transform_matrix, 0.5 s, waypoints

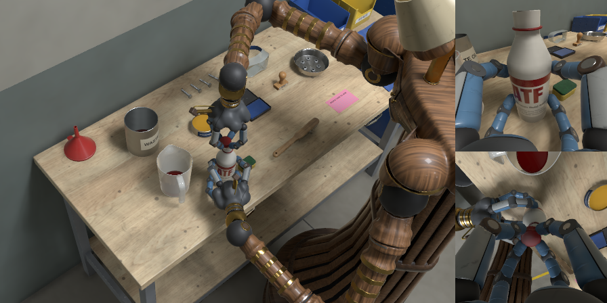R 553 -60 243, 1 0 -100, -56 -83 -1, 30, tips 0 -25 178, 25 0 178, 1 24 178, -25 0 178. L 542 -61 88, 19 -97 -14, -71 -24 66, 83, tips 0 53 178, 51 -9 177, 6 -50 177, -51 6 178. Camera 582 1082 1624, -2 -62 -78, -100 -6 7
right matrix: 0.827 -0.562 0.006 0.553 -0.562 -0.827 0.004 -0.060 0.003 -0.006 -1.000 0.243; gripper: 0.030; thumb: 0.000 -0.025 0.178; index: 0.025 0.000 0.178; middle: 0.001 0.024 0.178; ring: -0.025 0.000 0.178
left matrix: 0.679 -0.709 0.192 0.542 0.028 -0.236 -0.971 -0.061 0.734 0.665 -0.140 0.088; gripper: 0.083; thumb: 0.000 0.053 0.178; index: 0.051 -0.009 0.177; middle: 0.006 -0.050 0.177; ring: -0.051 0.006 0.178

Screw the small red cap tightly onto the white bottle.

right matrix: 0.830 -0.558 -0.005 0.545 -0.558 -0.830 0.000 -0.069 -0.004 0.003 -1.000 0.239; gripper: 0.016; thumb: 0.000 -0.005 0.166; index: -0.006 -0.001 0.159; middle: -0.001 -0.006 0.160; ring: 0.006 0.001 0.159
left matrix: 0.679 -0.708 0.192 0.542 0.028 -0.236 -0.971 -0.061 0.733 0.665 -0.140 0.088; gripper: 0.068; thumb: 0.001 0.035 0.173; index: 0.026 0.014 0.168; middle: -0.013 -0.027 0.168; ring: -0.028 -0.014 0.170
